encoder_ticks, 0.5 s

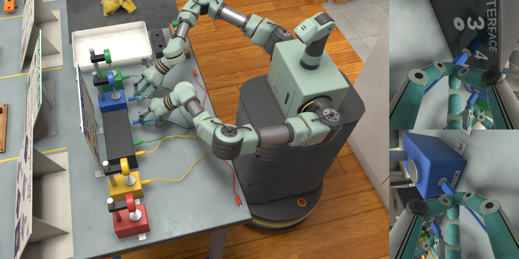R joints 109 45 -117 108 -144 52 78, 652 -202 58, 75 19 -64, -66 20 -72, 0, tips 0 -4 145, 7 3 146, -8 3 146. L joints 100 8 -102 90 -151 77 82, 652 -71 58, 73 -18 -66, 69 21 70, 0, tips 0 4 144, 7 -3 146, -7 -3 146. Torso joints 200. Base. Camera 649 810 1216, -13 -55 -82, -97 24 0
3288,2563,721,3275,404,2644,2940,0,0,-4,145,7,3,146,-8,3,146,3185,2138,886,3075,330,2927,2983,0,0,4,144,7,-3,146,-7,-3,146,200,0,0,2048

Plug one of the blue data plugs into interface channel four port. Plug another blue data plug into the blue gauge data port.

3286,2558,722,3262,408,2637,2937,38,0,20,126,-27,-16,113,25,-15,115,3182,2137,887,3063,331,2920,2978,39,0,-20,126,-27,16,114,27,16,113,200,0,0,2048
